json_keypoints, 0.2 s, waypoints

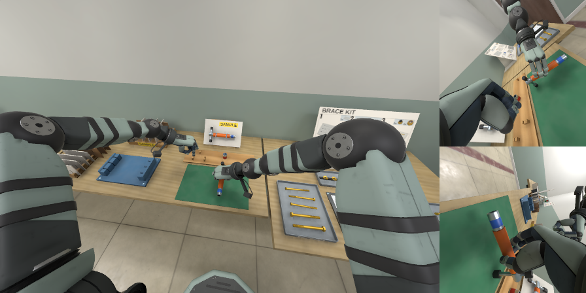R 507 60 58, 41 8 -91, -6 100 5, 16, tips 13 25 104, 18 53 105, 3 53 105, -11 50 102. L 556 196 138, 7 -20 -98, -35 91 -21, 0, tips 17 -37 67, 15 -41 105, 5 -36 62, -8 -34 55. Base. Camera 137 14 611, 71 11 -69, 15 -99 0
{"right": {"points": [457.0, 50.8, 167.2, 507.6, 42.1, 57.4, 505.4, 77.6, 59.3], "thumb": [13.1, 24.8, 104.3], "index": [17.6, 52.8, 105.2], "middle": [2.8, 53.3, 104.8], "ring": [-10.7, 49.6, 102.1]}, "left": {"points": [547.6, 219.5, 255.2, 552.6, 205.0, 135.8, 559.5, 186.7, 140.0], "thumb": [17.5, -37.2, 67.3], "index": [14.7, -40.5, 104.8], "middle": [4.8, -36.3, 62.4], "ring": [-8.0, -34.0, 55.1]}, "base": [0.0, 0.0, 0.000]}

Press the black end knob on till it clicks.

{"right": {"points": [456.9, 60.0, 159.5, 506.7, 60.5, 49.8, 505.4, 81.3, 51.3], "thumb": [13.2, 45.0, 97.2], "index": [17.3, 40.0, 100.6], "middle": [3.0, 47.9, 102.8], "ring": [-10.2, 47.8, 101.5]}, "left": {"points": [547.5, 219.3, 255.2, 552.6, 204.7, 135.7, 559.5, 186.4, 139.9], "thumb": [17.4, -37.3, 67.3], "index": [14.1, -41.0, 105.2], "middle": [4.8, -36.3, 62.3], "ring": [-8.0, -34.0, 55.0]}, "base": [0.2, 0.1, 0.000]}
